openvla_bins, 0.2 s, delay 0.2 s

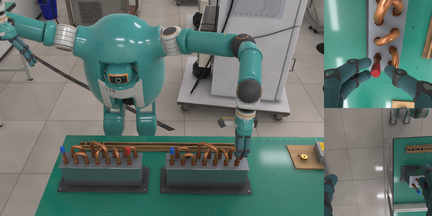R -539 -169 1124, 2 79 61, 100 1 -3, 126, tips 0 -75 146, 12 74 147, -12 74 147. L 262 141 1065, 2 81 58, 4 -59 81, 20, tips 0 19 145, 12 -18 146, -12 -19 146. Base. Camera 1748, -1 -79 -61

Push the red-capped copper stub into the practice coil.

128 128 128 128 128 128 255 128 128 128 128 128 128 128 128 128 128 102 115 130 128 128 41 128 128 128 128 128 128 128 128 128 128 128 128
